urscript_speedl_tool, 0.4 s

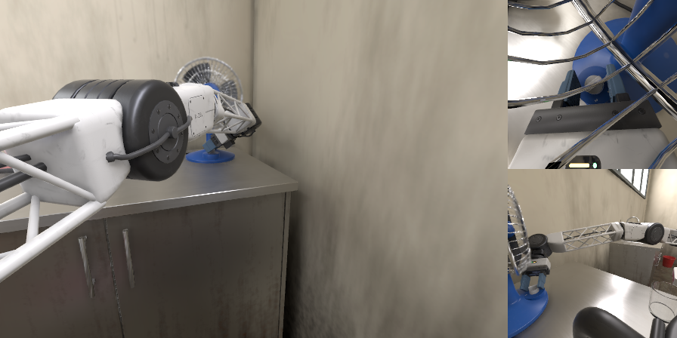R -172 190 995, -76 60 24, 31 0 95, 44. Camera 1163, 0 27 96, 100 -1 0

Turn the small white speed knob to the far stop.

speedl(in_tool([0.000, 0.000, -0.001, 0.00, 0.00, 0.00]), a=5)
rq_move(207)
